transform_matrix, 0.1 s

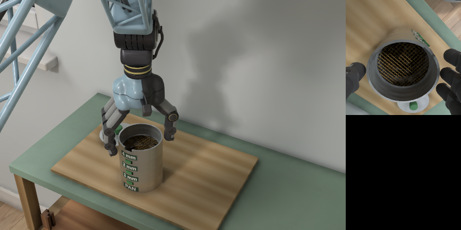R 666 145 149, 0 0 -100, -79 62 0, 114, tips 0 -70 176, 30 67 178, 0 68 178, -30 67 178. Camera 69 -453 826, 62 52 -59, 65 -76 2
matrix: -0.617 -0.787 -0.001 0.666 -0.787 0.617 -0.001 0.145 0.001 0.000 -1.000 0.149; gripper: 0.114; thumb: 0.000 -0.070 0.176; index: 0.030 0.067 0.178; middle: 0.000 0.068 0.178; ring: -0.030 0.067 0.178

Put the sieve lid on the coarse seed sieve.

matrix: -0.654 -0.756 0.000 0.668 -0.756 0.654 -0.001 0.147 0.001 -0.001 -1.000 0.169; gripper: 0.110; thumb: 0.000 -0.068 0.176; middle: 0.000 0.066 0.178; ring: -0.030 0.066 0.178
